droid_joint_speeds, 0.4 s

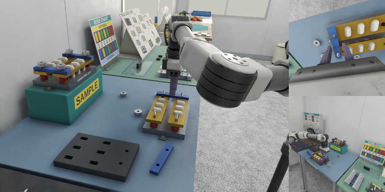R joints -48 97 78 125 77 95 105, 605 -103 84, -1 0 -100, 7 100 0, 34. Torso joints 596. Base. Camera 596 683 429, 13 -89 -44, -99 -16 4

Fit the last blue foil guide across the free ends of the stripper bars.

[-0.54, 0.05, -0.11, 0.05, -0.09, 0.06, -0.43, 0.69, 0.000, 0.000, 0.000, 0.000]
